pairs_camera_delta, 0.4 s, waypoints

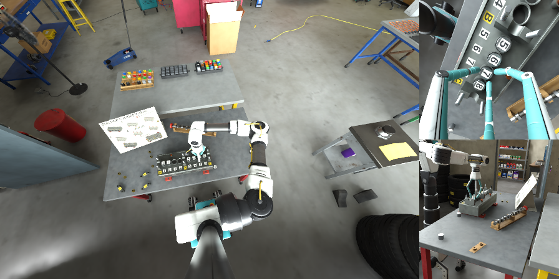R -83 122 1066, 0 46 89, -17 -88 45, 36, tips 0 -32 199, 17 10 199, -19 11 200. Base. Camera 1142, 0 -46 -89

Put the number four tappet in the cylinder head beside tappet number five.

position x=+15 y=-35 z=-82 rotation rx=-0.4 ry=+8.9 rz=+16.5 grip=-1 thumb thumb_x=+0 thumb_y=+0 thumb_z=+0 index index_x=+0 index_y=+0 index_z=+0 middle middle_x=+0 middle_y=+1 middle_z=-1 | base forward=+0 left=+0 turn_left=+0.0
